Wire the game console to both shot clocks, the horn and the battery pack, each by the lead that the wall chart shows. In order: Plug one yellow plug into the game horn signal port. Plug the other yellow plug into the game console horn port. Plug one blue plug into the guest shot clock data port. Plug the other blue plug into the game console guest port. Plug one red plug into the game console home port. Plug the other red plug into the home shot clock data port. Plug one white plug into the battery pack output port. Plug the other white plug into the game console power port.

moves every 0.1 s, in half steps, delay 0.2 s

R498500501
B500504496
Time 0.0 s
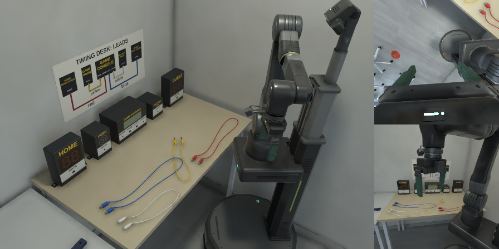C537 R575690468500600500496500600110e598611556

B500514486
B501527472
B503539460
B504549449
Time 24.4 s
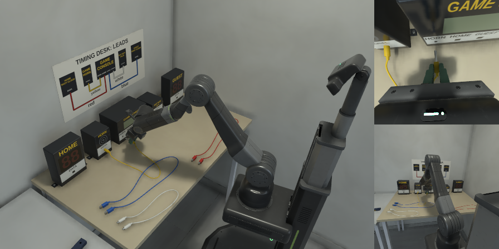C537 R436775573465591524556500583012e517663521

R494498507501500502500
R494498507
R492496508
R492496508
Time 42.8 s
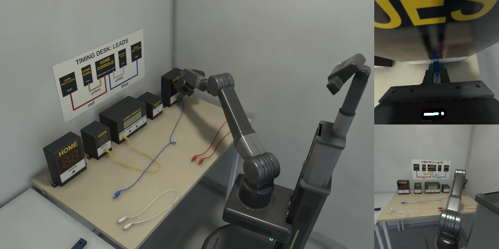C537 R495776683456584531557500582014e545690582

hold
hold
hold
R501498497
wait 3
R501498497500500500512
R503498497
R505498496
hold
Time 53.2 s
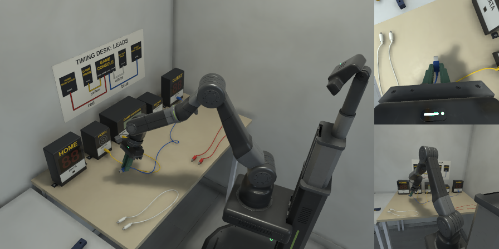C537 R438764513467591473438501578014e526652504

R523504579503536501500
R524504581500536500500
R524504581500538500500
R523504579502538499500
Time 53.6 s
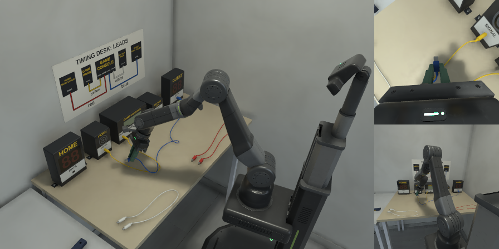C537 R442765531461591484462500592014e530651510

R523506579502536499500
R524506581500536500500
R524504581500536500500
R525504579502536499500
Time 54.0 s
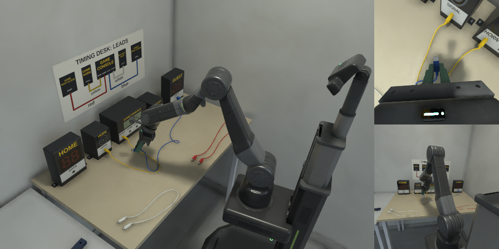C537 R447766548458591495489500599014e531651515

R525504579502536499500
R524504581503538501500
R524506581501538502500
R519508581500536500500
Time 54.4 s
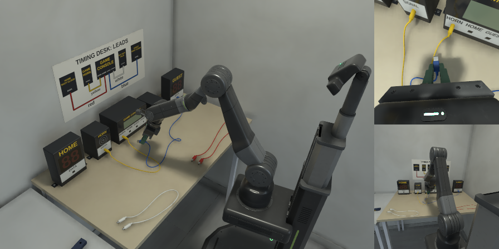C537 R451768564459591505513500599014e532652521

R511510582502536499500
R496516582502534499500
R480522580500530500500
R468524563500518500500
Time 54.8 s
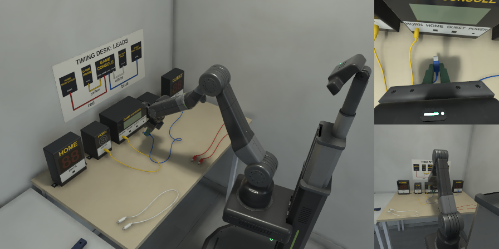C537 R455770585462591518543500590014e530655527

R463520540503506501500
R477510518503502501500
hold
hold
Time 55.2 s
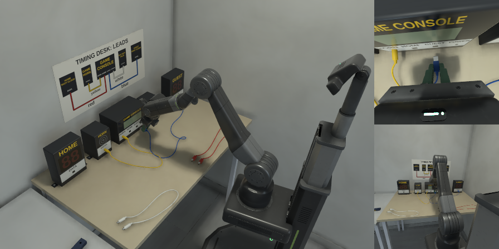C537 R449775599465591523556500583014e522664535

R501498497
hold
hold
R501498497
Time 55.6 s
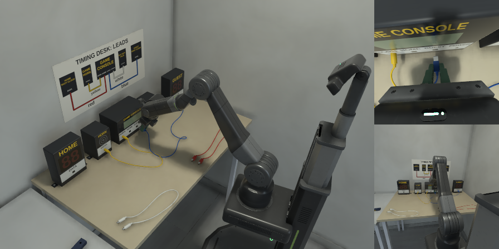C537 R448775599465591524556500583014e521665535

R500498496
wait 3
R498498501501500502500
R496498506505500507500
R493498509507500510500
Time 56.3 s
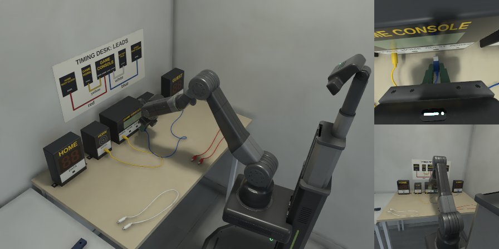C537 R448775599465591524556500583014e521665535

R492498508507500510500
R492500508
R492500506
R492498506501500502500
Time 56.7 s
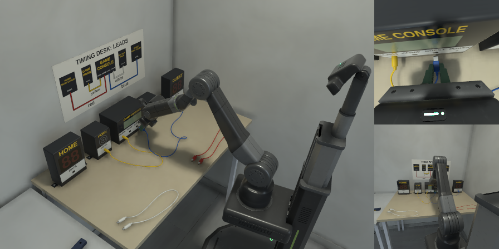C537 R446775601460587527556500583014e521665535

R492498506
R492498506
R492498506
R490498507
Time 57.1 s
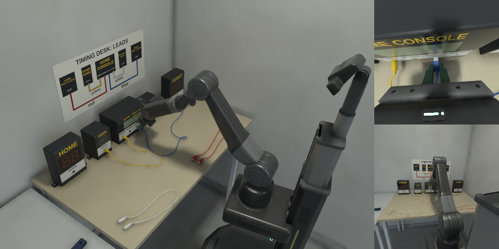C537 R444775602459587528556500583014e520666536

R488498507
R488498507
R485498511
R483498512
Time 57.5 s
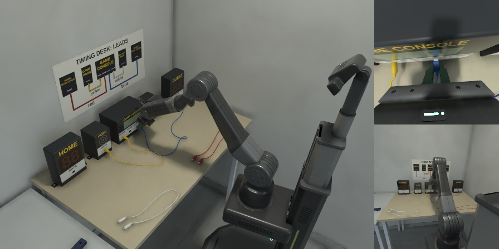C537 R443775603460587527556500583014e519667536

R483498512
hold
hold
R496498502
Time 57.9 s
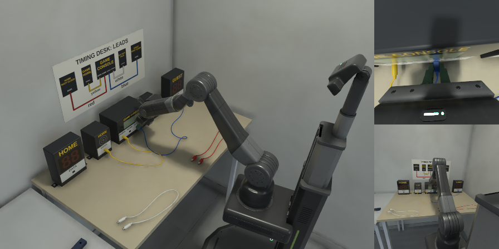C537 R442775604460588527556500583014e519668537

R503498497
R505498496
hold
hold
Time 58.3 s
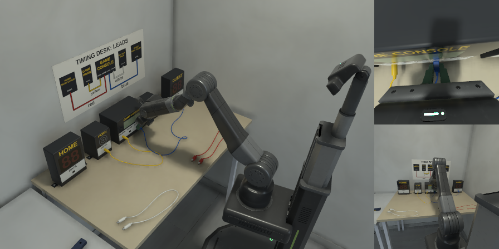C537 R442775604459587528556500583014e519668537

R504498498500500500512
hold
hold
hold
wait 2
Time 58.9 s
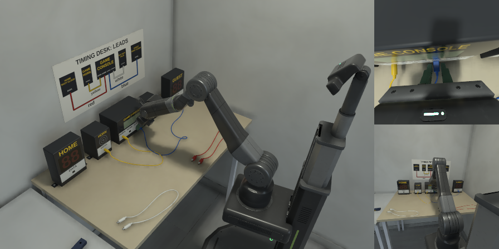C537 R442776604459587528556500583026e519668537

hold
hold
R511470491
R523444482500498500500
R538436471498488501500
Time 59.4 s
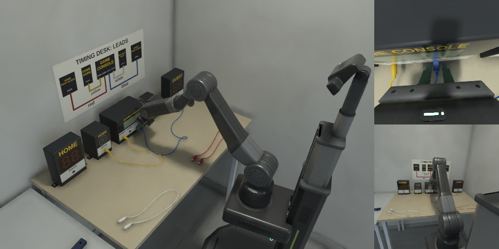C537 R442775603459587528556500583026e519667536

R548450464494478501492
R550466464492472501500
R545482463490468502500
R543492464490466502500
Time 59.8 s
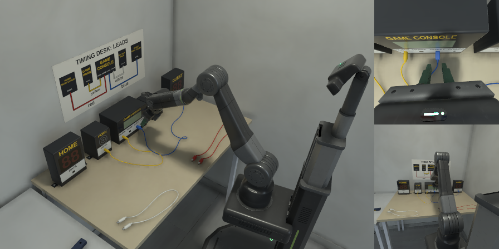C537 R451763597456587521547503588026e529658532

R543498464490464502500
R546500465489464500500
R546500465489464500500
R545502463488464498500
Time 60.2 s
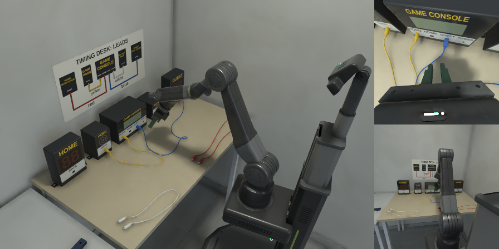C537 R460762590451587503523510597018e537653533

R547502463488464498500
R548502464490466498500
R548502464490466498500
R548504464490464498500
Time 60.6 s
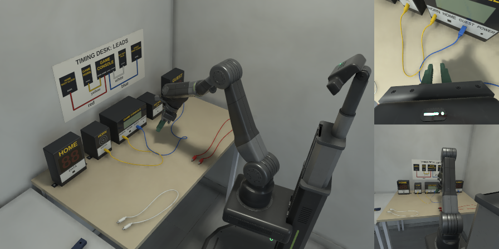C537 R469762583453587485499517599018e542651535

R549504466490464496500
R550504465491466495500
R550504465491466495500
R550504465491464495500
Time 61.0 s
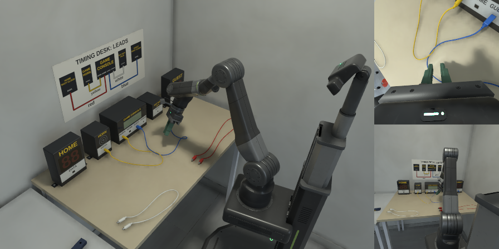C537 R481763575463586465471525592018e544651537

R551506467492464492500
R551506467492466492500
R551506467492466492500
R551504467492464492500
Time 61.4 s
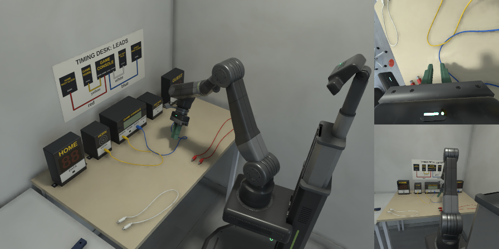C537 R492765568478585452449531580018e544652538

R551504467494464492500
R552504469494464492500
R554504468496466491500
R559506466497472493500
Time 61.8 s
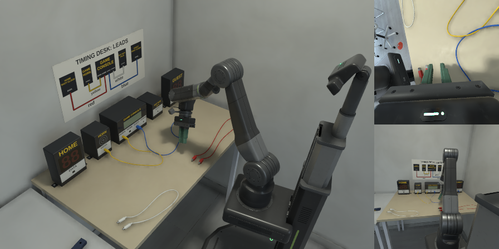C537 R503766561496583445432538562018e543652538

R559506464498480494500
R537504475499490498500
hold
hold
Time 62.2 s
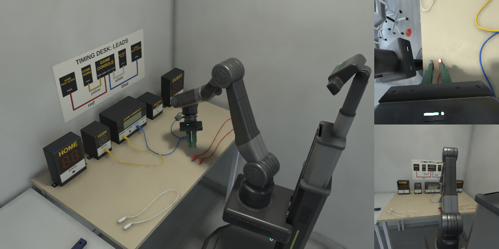C537 R515767555511582443423543548018e544651535

hold
R500524500
R501548502
R501556502
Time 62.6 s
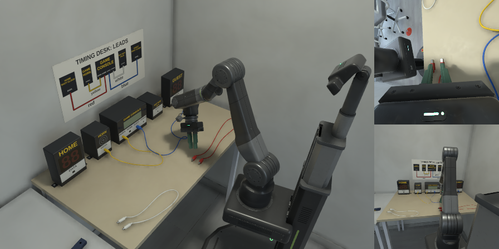C537 R516768554511582444423543547018e544650535

R502552499500498500500
R501538497
R502522499
R504508498
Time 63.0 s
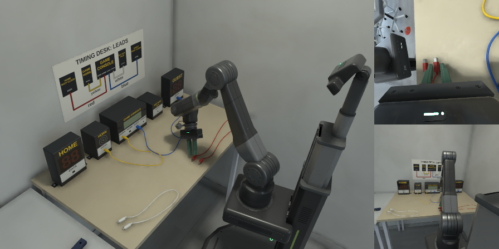C537 R516780555512581443423544547018e538656540

R505504496
R508504494
R512504493
R513506490
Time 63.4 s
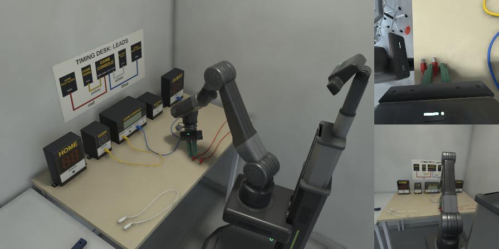C537 R516781555512581443423543547018e537657542

R512508493503500501495
R507508495
hold
R501502497500500500500
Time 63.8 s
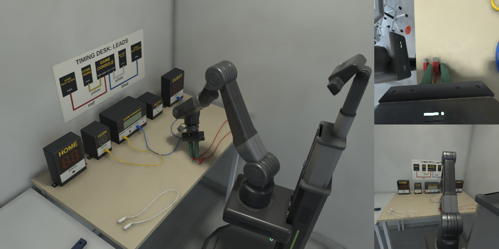C537 R518782553512581443423544547020e538657541

R501502497501500502500
R501502497508500514500
R503502497518500527500
R503500497520500533500
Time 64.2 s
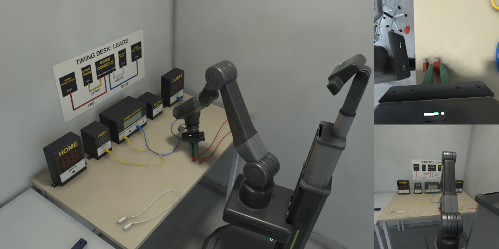C537 R518782553511582444423543547015e538657541

R503498497520500533500
R504498498521502534500
R505498496520502531500
R504502498512500519500
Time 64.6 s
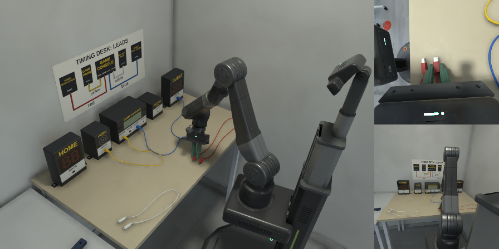C537 R519782553489590457415514551015e546650536

R502506499
R499506498
hold
R501502497500500500493
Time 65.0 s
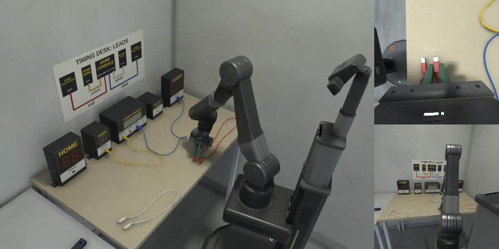C537 R519783553478591464415500552015e551647534

R501500497500500500493
R501500497500500500492
hold
hold
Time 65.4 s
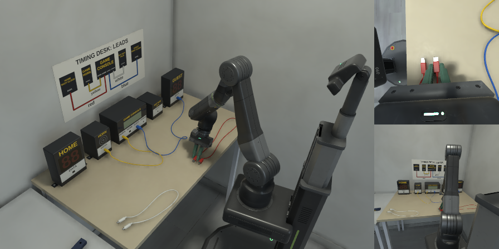C537 R519783553478591464415500552015e551647534

hold
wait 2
R496468502500502500500
R488438503500508500500
R475430507500520500500
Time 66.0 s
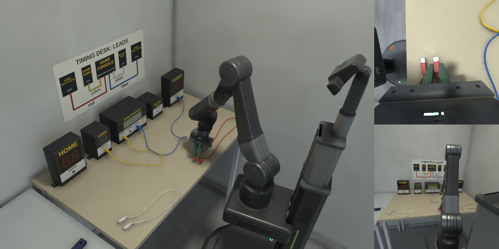C537 R519783553478590463415500552014e551647534

R462438512500532500500
R451454519500536500500
R444468522500538500500
R438482522500538500500
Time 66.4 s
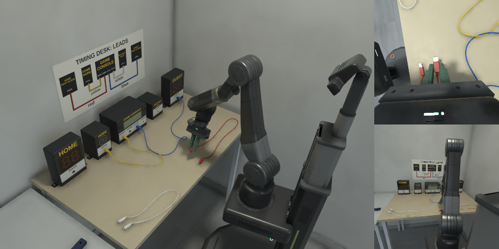C537 R513769555472591468425500567014e558642525

R436492523501538502500
R436498523501538502500
R439502524501538502500
R439504524500536500500
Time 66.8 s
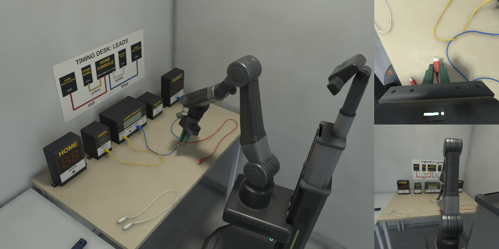C537 R499766560464591477448501585014e557642523

R439504524500536500500
R439504524501538502500
R439504524503538501500
R439504524502538499500
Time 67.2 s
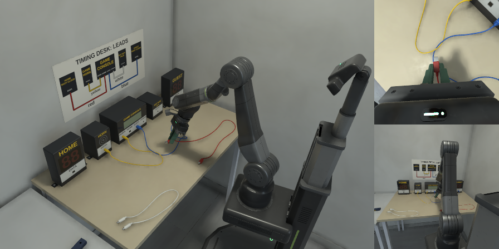C537 R485767566460591488474501596014e550644524

R440504523500538500500
R441504525501538502500
R441504525501538502500
R441504525501538502500
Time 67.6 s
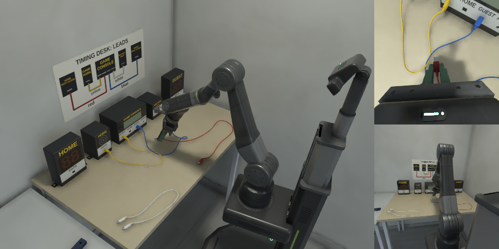C537 R471768571458591501502501600014e543647524

R441506525500538500500
R444508526500538500500
R445510528503538501500
R442512533503538501500
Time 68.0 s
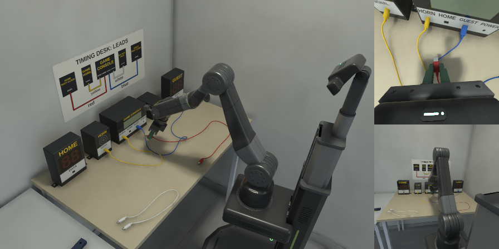C537 R458769577460591512531501595014e534652524

R439516535501534502500
R445520534501522502500
R456518530500510500500
R475510517
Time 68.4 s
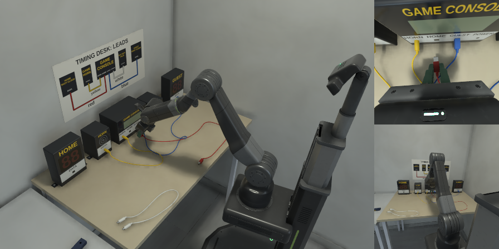C537 R444773584465591523554500584014e523660526

hold
R502498499
hold
R502500499502500504500
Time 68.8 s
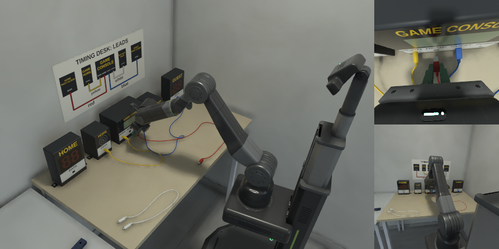C537 R439775587465591524556500583014e518665529

R503500501509500511500
R503500501515500520500
R501498497512500517500
hold
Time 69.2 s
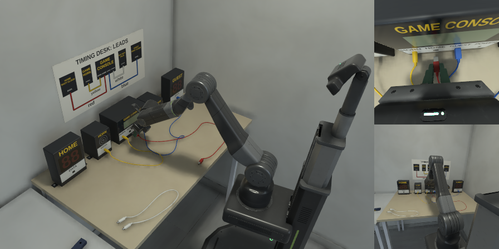C537 R440776588460588527556499583014e518664528

hold
hold
R498498501
R495498504501500502500
R494500507
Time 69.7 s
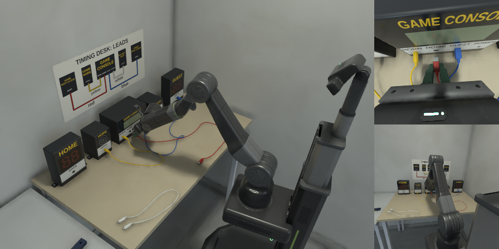C537 R440775588456584530556500583014e519664528

R495498509502500504500
R495498509
R494498507
R492498506
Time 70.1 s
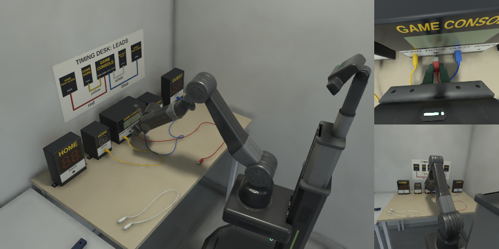C537 R438776589454584531556500583014e518664528

R492498506
R492498506
R492498506
R492498506
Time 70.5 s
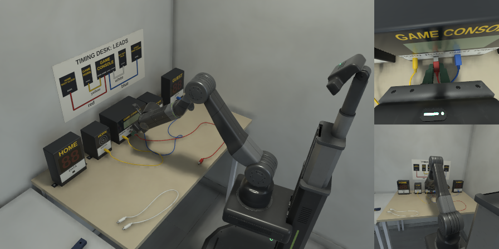C537 R436776591454583531556500583014e517666529

R490498507
R490498507
R486498508
R485498511
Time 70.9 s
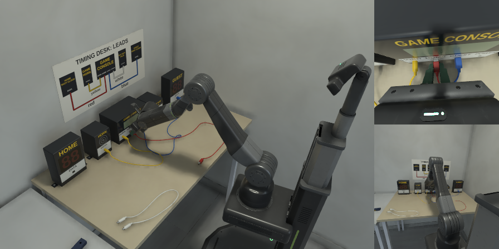C537 R435776592455584531556500583014e516667530

R485498511
hold
hold
R496498502
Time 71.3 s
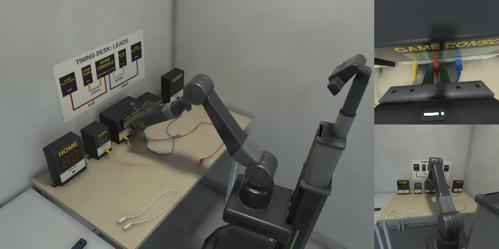C537 R434776592455584530556500583014e516668530

R504498498
R505498496
hold
hold
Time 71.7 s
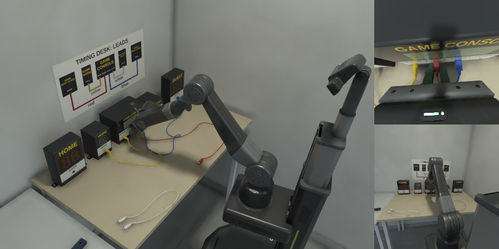C537 R434776592455584531556500583014e516667530

R504498498500500500512
hold
hold
hold
hold
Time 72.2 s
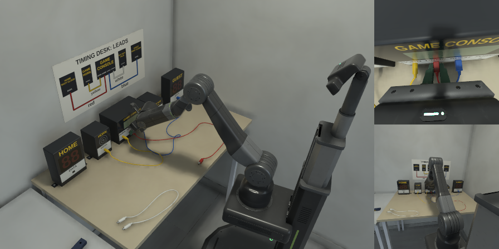C537 R434776592454583531556500583014e516667530

hold
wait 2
R511470491
R525444483500498500500
R545436472496490502500
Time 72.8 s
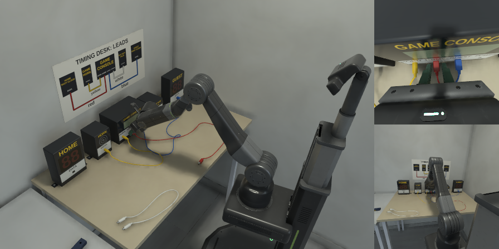C537 R434776592454583531556500583026e516667530

R558450469494480501492
R560466468492472501500
R558484467489466500500
R556494468489464500500
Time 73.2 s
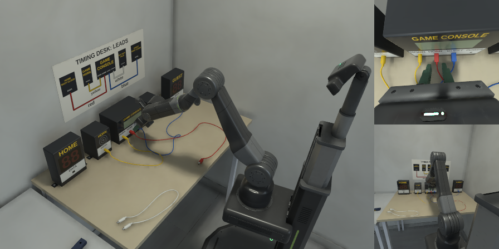C537 R441765588452583527552502586026e527657526

R554496468489464500500
R556500468488464498500
R558500467488464498500
R558502467490462498500
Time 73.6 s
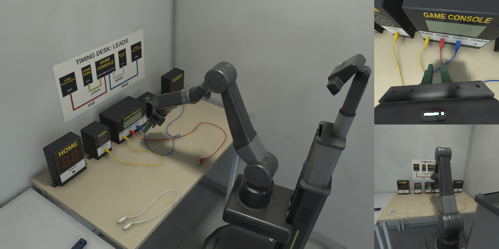C537 R455762580447584507526509596018e537651527

R560502468490462498500
R560504468490464496500
R561504470490464496500
R561506470489464494500
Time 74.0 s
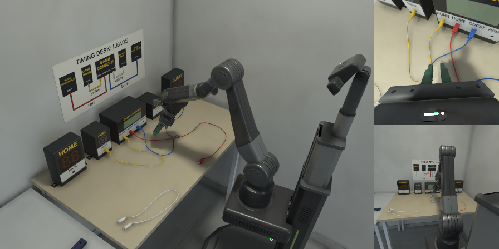C537 R467762574449585486499516599018e543649530

R561506470491464493500
R561506470491464493500
R563504469491464493500
R564504471492464492500
